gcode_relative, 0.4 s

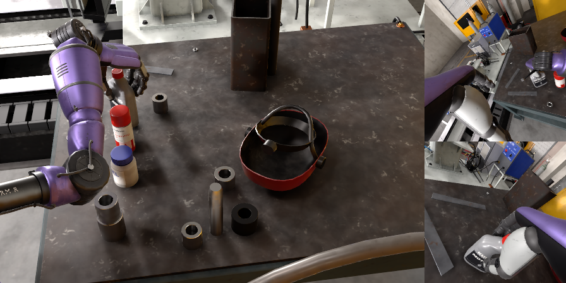R 951 -148 139, 0 0 -100, 98 -18 0, 51, tips 27 40 218, 37 117 220, 7 118 220, -22 113 212, -48 114 191. L 656 121 563, 0 0 -100, -100 0 0, 168, tips 26 19 216, 37 -182 218, 7 -183 219, -22 -184 213, -49 -181 180. Camera 4 -1315 1292, 56 45 -69, 61 -79 -2

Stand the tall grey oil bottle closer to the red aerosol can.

T1 G91 G1 X-0.1 Y0.0 Z1.0 A0.0 B0.0 C0.0 S58.0
T1 M100 (thumb) 1.1 -22.2 3.1
T1 M100 (index) 0.9 15.0 2.2
T1 M100 (middle) -0.1 10.9 2.0
T1 M100 (ring) -0.4 6.8 0.9
T1 M100 (little) 0.0 4.1 0.0
